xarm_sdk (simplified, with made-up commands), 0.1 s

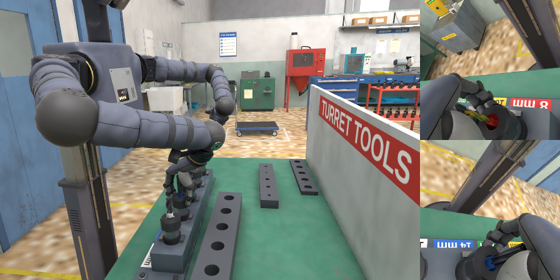R 369 -180 121, 0 0 -100, -91 42 0, 43, tips 16 17 124, 24 75 125, 7 75 126, -10 40 58, -21 40 53. L 335 115 122, 0 -1 -100, 73 69 0, 42, tips 15 -17 124, 24 -75 126, 6 -72 125, -10 -40 60, -21 -40 54. Base. Camera 646 -811 494, -27 92 -29, 96 27 -4
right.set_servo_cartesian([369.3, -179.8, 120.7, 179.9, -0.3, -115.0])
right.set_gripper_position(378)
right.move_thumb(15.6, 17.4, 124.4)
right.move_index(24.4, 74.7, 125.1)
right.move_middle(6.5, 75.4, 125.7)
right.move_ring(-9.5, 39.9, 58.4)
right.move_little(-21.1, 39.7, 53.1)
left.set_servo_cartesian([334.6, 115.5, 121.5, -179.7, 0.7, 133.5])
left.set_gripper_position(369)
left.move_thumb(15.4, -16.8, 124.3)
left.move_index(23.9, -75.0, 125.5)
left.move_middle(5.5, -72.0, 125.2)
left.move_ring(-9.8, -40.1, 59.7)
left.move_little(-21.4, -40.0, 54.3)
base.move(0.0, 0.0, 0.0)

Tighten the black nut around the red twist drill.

right.set_servo_cartesian([370.3, -178.8, 121.5, 180.2, 0.1, -141.0])
right.set_gripper_position(250)
right.move_thumb(17.0, 37.4, 120.3)
right.move_index(22.9, 64.2, 123.1)
right.move_middle(6.2, 63.0, 122.4)
right.move_ring(-9.6, 40.8, 57.6)
right.move_little(-21.0, 40.4, 52.2)
left.set_servo_cartesian([335.1, 117.7, 120.4, -179.9, 0.2, 108.0])
left.set_gripper_position(240)
left.move_thumb(16.3, -34.6, 121.4)
left.move_index(22.6, -62.1, 123.4)
left.move_middle(5.7, -62.3, 122.8)
left.move_ring(-9.8, -41.1, 57.6)
left.move_little(-21.3, -40.9, 53.1)
base.move(0.1, 0.0, 0.0)
